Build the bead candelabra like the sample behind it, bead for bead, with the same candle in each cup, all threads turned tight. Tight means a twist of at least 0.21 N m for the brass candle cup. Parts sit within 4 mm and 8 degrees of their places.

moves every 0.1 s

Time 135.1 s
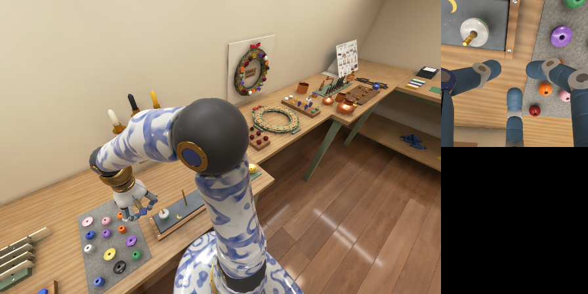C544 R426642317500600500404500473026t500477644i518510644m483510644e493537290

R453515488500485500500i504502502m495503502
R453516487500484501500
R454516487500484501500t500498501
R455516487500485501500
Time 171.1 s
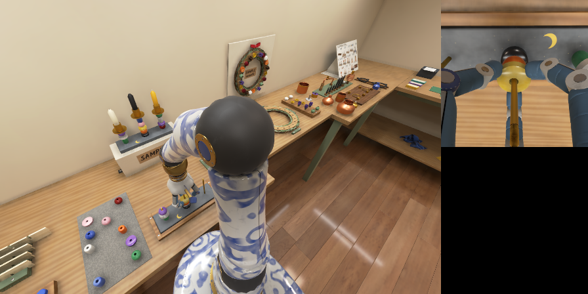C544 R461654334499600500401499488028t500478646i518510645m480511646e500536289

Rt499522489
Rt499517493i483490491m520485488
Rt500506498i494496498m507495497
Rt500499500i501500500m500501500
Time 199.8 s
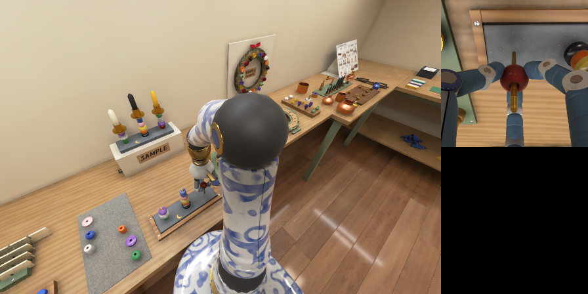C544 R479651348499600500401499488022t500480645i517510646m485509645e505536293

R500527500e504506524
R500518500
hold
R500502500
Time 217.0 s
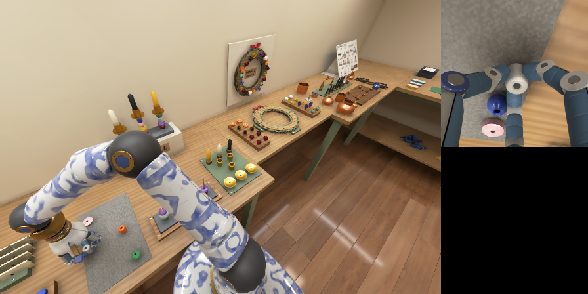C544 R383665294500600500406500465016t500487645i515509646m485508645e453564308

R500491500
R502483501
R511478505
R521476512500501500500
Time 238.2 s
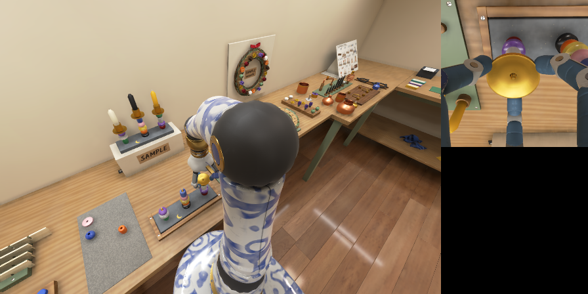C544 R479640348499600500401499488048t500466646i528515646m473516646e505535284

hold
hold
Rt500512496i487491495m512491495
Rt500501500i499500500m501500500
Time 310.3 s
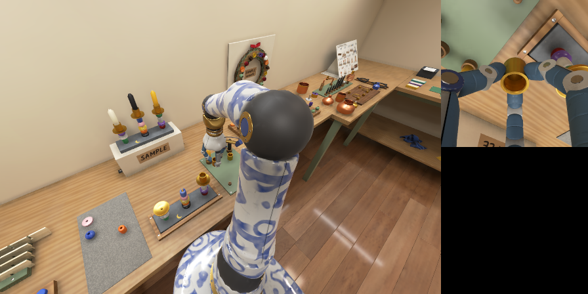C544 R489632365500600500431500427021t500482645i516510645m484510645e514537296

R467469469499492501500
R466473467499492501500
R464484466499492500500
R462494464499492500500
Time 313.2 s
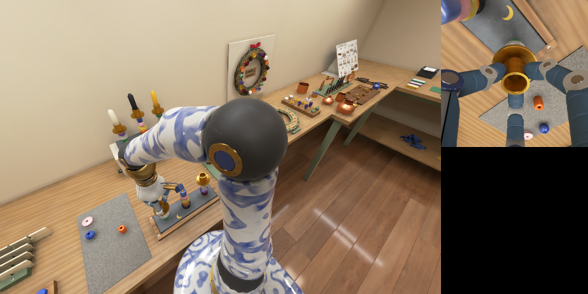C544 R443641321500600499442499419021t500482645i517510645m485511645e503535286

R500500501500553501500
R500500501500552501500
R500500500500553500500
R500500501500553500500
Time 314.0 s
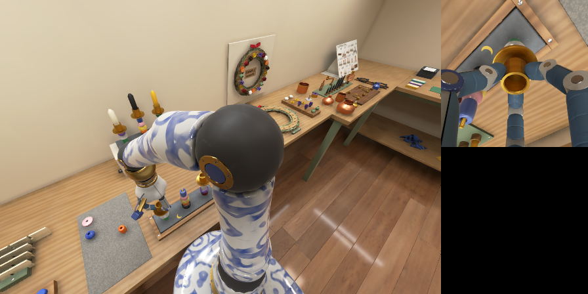C544 R444641321500600501419500559021t500482645i517510645m485510645e501535282

R500501501500553500500
R499500502500553500500
R500500502500553500500
R500501502500553501500
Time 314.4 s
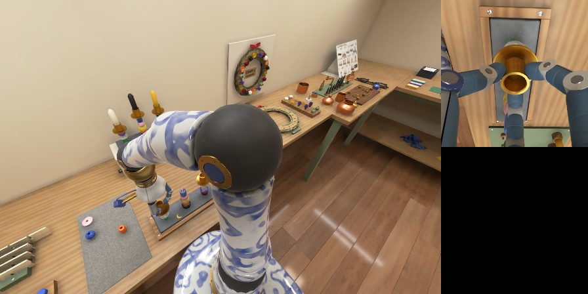C544 R444641321501600501495499600021t500482645i516510645m485510645e501535283

R500501502500552501500
R500500502500552500500
R500501502500553500500
R500501502500553500500
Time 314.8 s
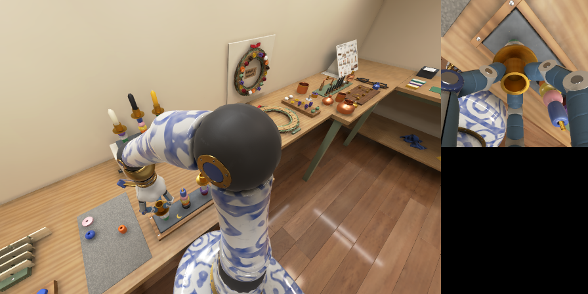C544 R443641321501600500567499575021t500482645i516510645m484510645e500535283

R500501502500553500500
R501501502500553500500
R501501502500553500500
R501501502500553500500
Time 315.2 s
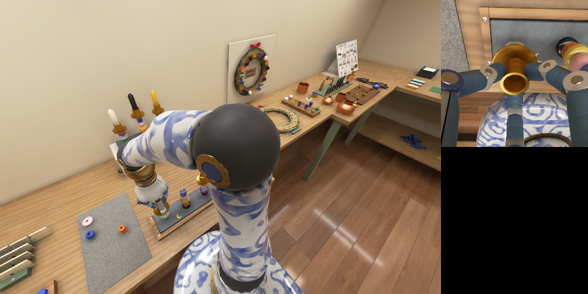C544 R443641321501600500599499514021t500482645i516511645m484510645e500535283

R501501502500549500500t500522488i472484481m528486482
R501501501500531500500t500508496i490494495m511495495
Rt500499500i501500500m500499500
Rt500499500i501500500m499500500
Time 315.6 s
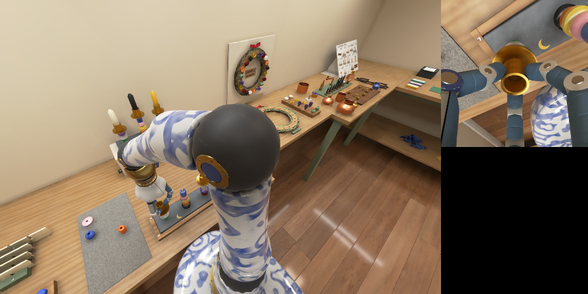C544 R443641321500600499591500459024t500481645i516512646m483511646e500535283

R501501501500500500500t500498500i501500500m500501500
Rt500498500i502501500m500501500
Rt500495500i505502500m496503499
Rt500494500i506502500m495503499
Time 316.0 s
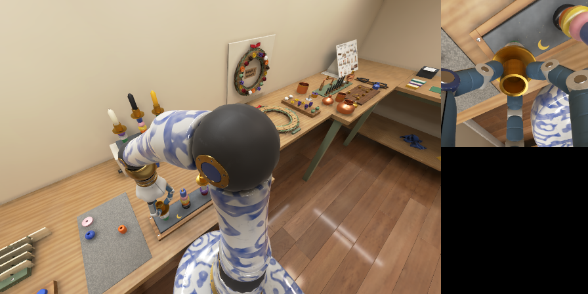C544 R444641321500600499591500458030t500477646i519513646m480512646e500535283

Rt500495501m495503500
Ri503501501m497501501
R500500500500496500500
R500500500500477500500
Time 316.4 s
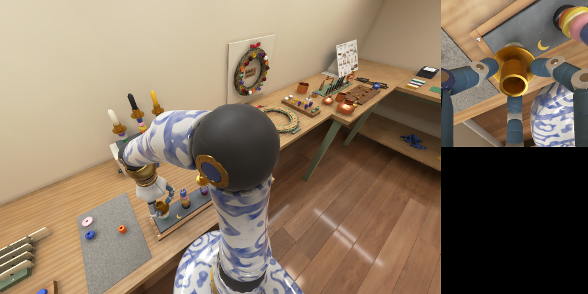C544 R444641321500600499592500461040t500472647i524514647m476514647e500535283

R500500500500456500500
R500500500500446500500e502500503
R500500500501444500500
R500499500501443500500
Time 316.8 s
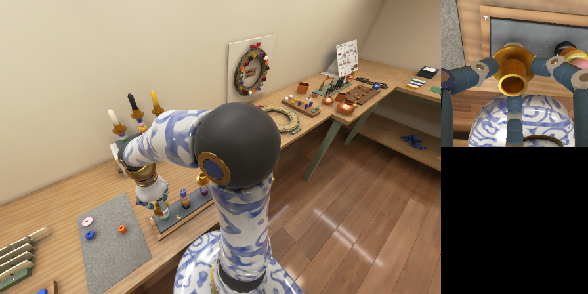C544 R444641321500600500595500532040t500472647i524514647m475514647e500535283

R500499500500444500500
R500500500500445500500
R500500500500444500500
R500499500500443500500
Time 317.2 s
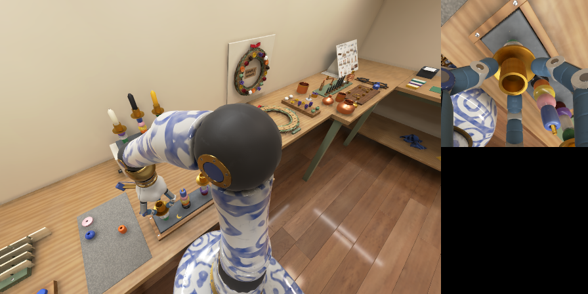C544 R444641321500600500539499592040t500472647i524514647m475514647e500535283

R500499500500444500500
R500500500501444500500
R500500500501444499500e502500503
R500500500500444499500
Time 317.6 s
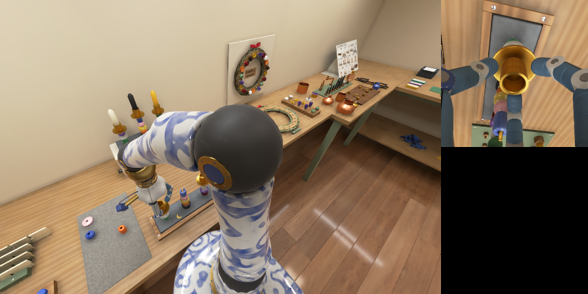C544 R443641321500600501458499591040t500472647i524514647m475514647e501535283

R500500501500444500500
R500499500500444500500
R500499500500445500500
R500500500500443500500
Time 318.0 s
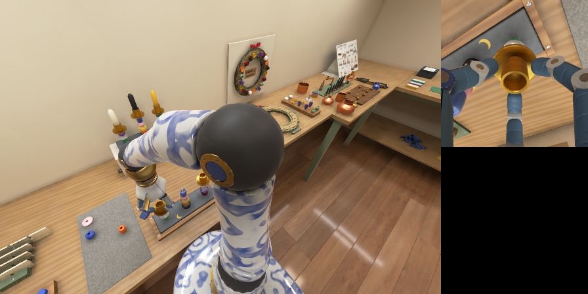C544 R443641321499600500404499529040t500472647i524514647m475514647e501535283

R500500500500444500500
R501500500500444499500e503500505
R501499500501444500500
R500499500501444500500e504500505
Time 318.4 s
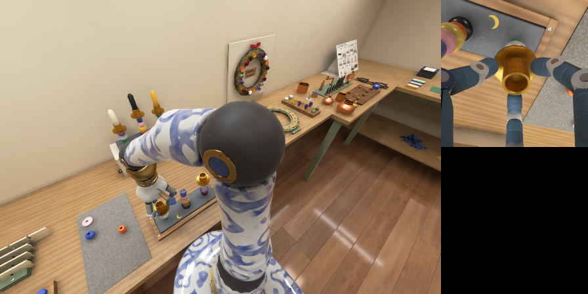C544 R444641321499600500414499449040t500472647i524514647m475514647e502535283

R499500499500444500500
R500500501500445500500
R500499501501445500500
R500499500501444500500
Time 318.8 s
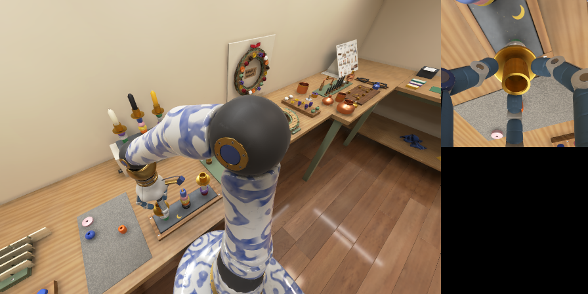C544 R443641321499600499470499405040t500472647i524514647m475514647e505536289

R500500500500444500500
R501500500500445500500
R500500500500449500500
R500500500500468500500
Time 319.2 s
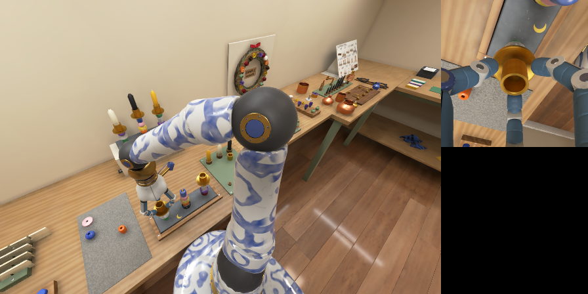C544 R443641321500600499559499419040t500472647i524514647m475514647e512539303

R500500500500489500500
hold
R500500500
hold
R500500499
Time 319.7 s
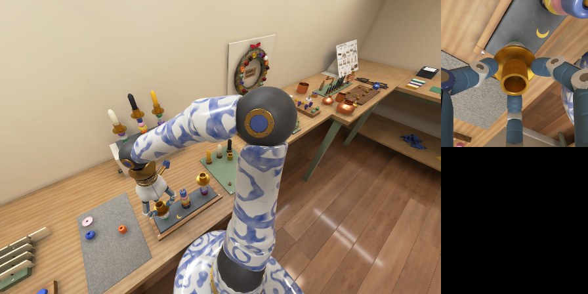C544 R444641321500600499566499425040t500472647i524514647m475514647e513540305

R500501498t500503500i497498500m503498500
Rt500505500i496497500m504497500
Rt500505500i496497500m504497500
Rt500505500i495497500m505497500
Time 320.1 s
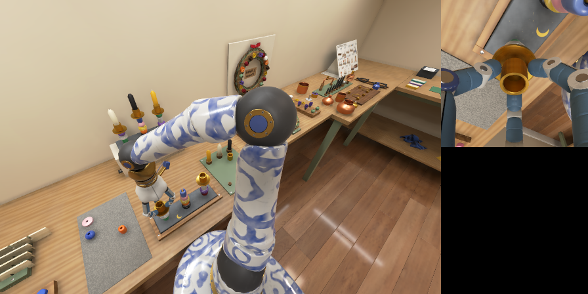C544 R443641321500600499566499425032t500477647i521512647m479512647e513540305

Rt500505500i495497500m505498500
Rt500505500i495497500m505498500
Rt500500499i499500500m505497500
Rt500507497i491495496m508495496
Rt500519491i477487486m522487486
Rt500524487i471483480m527484480
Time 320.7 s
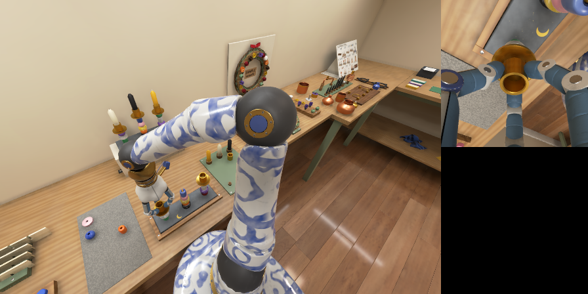C544 R443641321500600499566499425023t500480646i517510647m484509647e513540305

R500499500500503500500t500523488
R500499500500523500500t500522488i473484481m526485482
R501499500500544500500
R501499499500553500500t500523487i471483479m527484480
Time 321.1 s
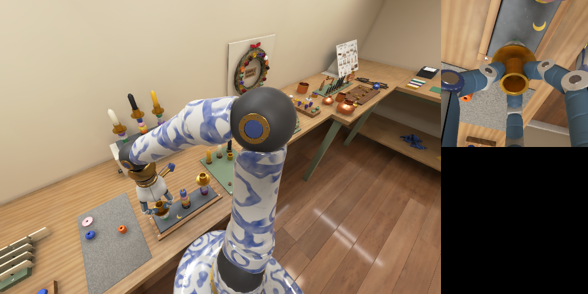C544 R443641321500600499547499412022t500481646i517509646m484509646e510538299

R501500500500556500500t500526485i468482476m530482477
R500500500500556500500t500529482i466480472m533481472
R500499499499557500500t500530481i465479470m535480470
R501499499499556500500m535480471
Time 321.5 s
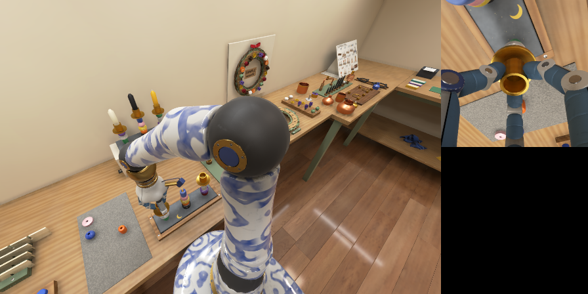C544 R443642321499600500466500406021t500481646i516509646m484509646e504535287

R501499499499555500500
R500500499500555500500
R500500500500555500500
R500499500499556500500
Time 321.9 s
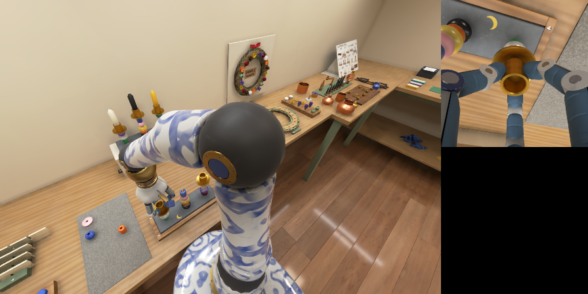C544 R443642321499600500404499471021t500482646i516509646m485510646e501535284

R500500499499557500500
R500500499500556500500
R500500499500556500500
R500500500500556500500t500529482i464480470m534478471
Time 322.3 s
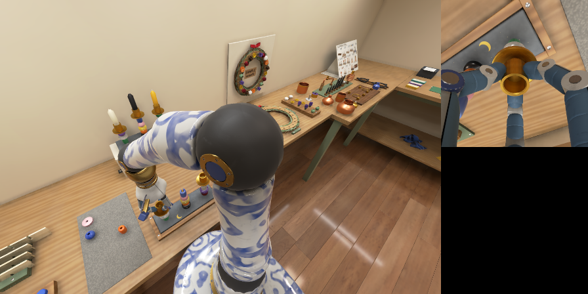C544 R444642321500600501410499543021t500482646i516509646m485510646e501535283

R500500500500556500500
R500500500500556501500
R500500500500556501500
R500500500500556500500
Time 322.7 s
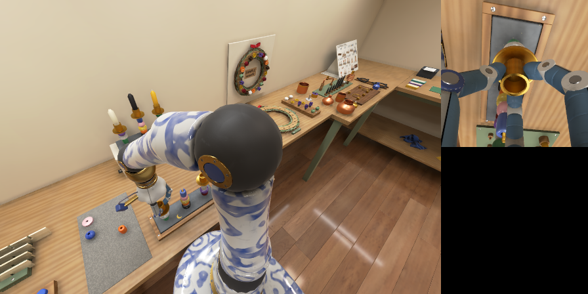C544 R444642321500600501482499598021t500482646i516510646m484509646e501535283

R500500500499555500500
R500500500500557501500
R500500500500557500500
R500500500500556500500
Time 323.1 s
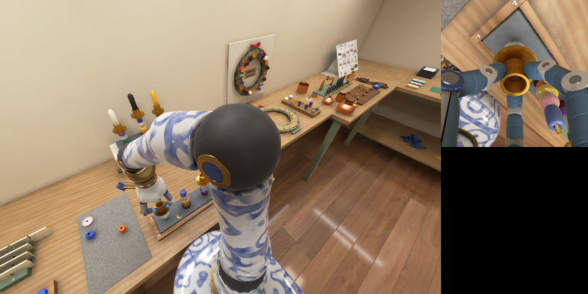C544 R443642321501600500561499579021t500482646i516510646m484509646e500535284

R500500500500556500500
R500500500500557500500
R500501500500556500500
R501501500500556500500
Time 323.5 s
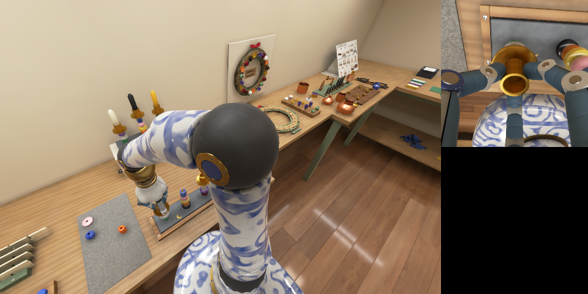C544 R443642321501600500600499508021t500482646i516510646m484509646e500535284

R501500500500552500500t500522488i471483480m527483480
R501501500500534500500t500508497i489494495m510494495
Rt500499500i500501500m500501500
Ri501501500m499501500
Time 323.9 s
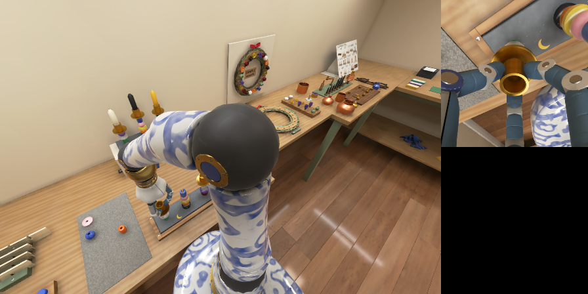C544 R443642321500600499591499459023t500480646i517509646m484510646e500535283

R500501500t500499500i501501500m499501500
Rt500499500i501501500m499501500
Rt500495500i505503500m495503500
Rt500492500i507504500m493503500
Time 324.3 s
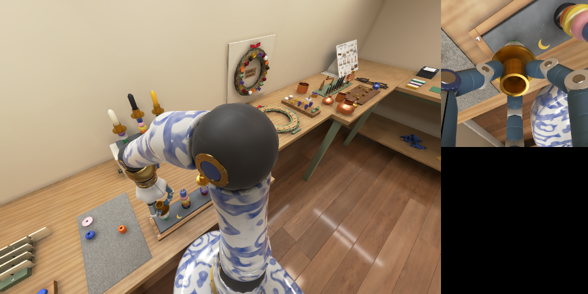C544 R444642321501600499591499459029t500477646i520511647m481511646e500535283

Rt500494500i505503500m495503500
Rt500498500m497501500
R500499500500496500500
R500499500500477500500
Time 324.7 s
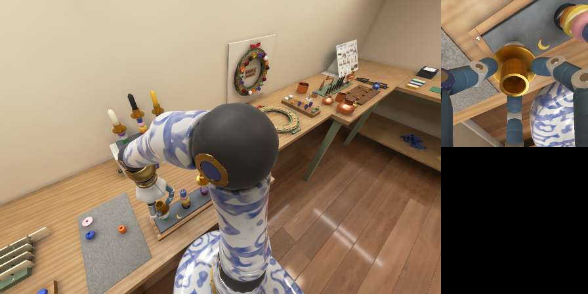C544 R444642321501600499591499460040t500472646i524514647m476514646e500535283

R500500500500456500500
R500500500500446500500e503501503
R500500500500445500500
R500499501500445500500
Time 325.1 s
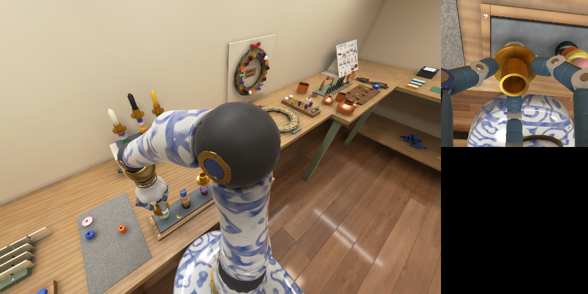C544 R444642321501600500595499532040t500472646i524514647m476514646e500535284

R500499500500444500500
R500500500500444500500
R500500500500444500500
R500500500500444500500
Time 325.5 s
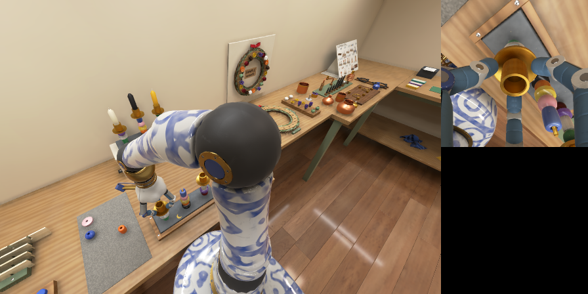C544 R443642321501600500539499592040t500472646i524514647m476514646e501535284

R500500500500445500500
R500500500500445500500
R500499500500444500500
R500499500500444500500
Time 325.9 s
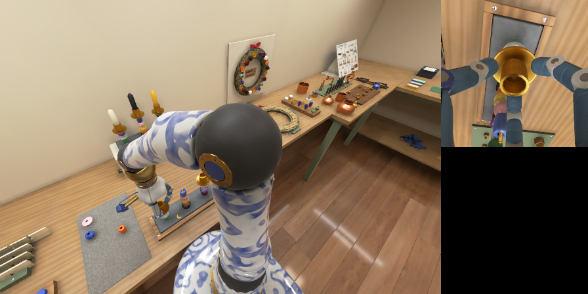C544 R443642321500600501458499591040t500472646i524514647m476514646e501535283

R501500500500444500500
R501500500500445500500e502500503
R500500500500444500500
R500500500500444500500
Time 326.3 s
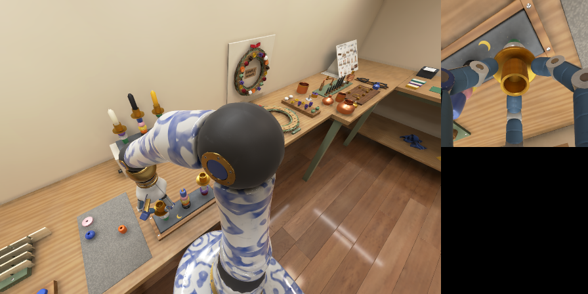C544 R443642321499600500404499530040t500472646i524514647m476514646e501535284

R500499500501444500500
R500499500501444500500
R500500500500444499500
R500500500500445499500e505501509
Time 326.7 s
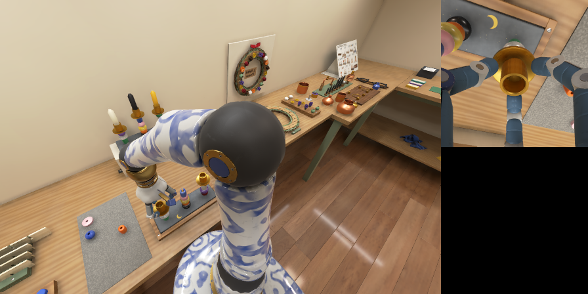C544 R443642321499600500414499449040t500472646i524514647m476514646e502535285

R500499500500444500500
R500499500500443500500e509501513
R500500500501444500500e513503521
R501500500500445500500
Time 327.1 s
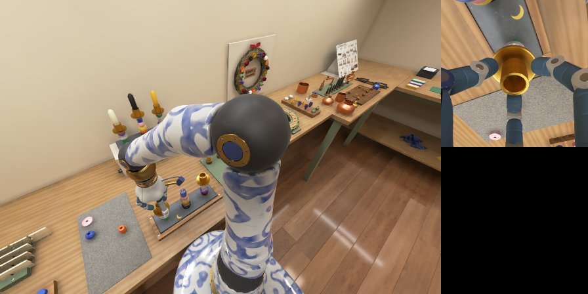C544 R443641321500600499471499404040t500472646i524514647m476514646e506536291

R501500500500445500500
R500500501500444500500
R500500500500448500500e515512532
R499500500500467500500
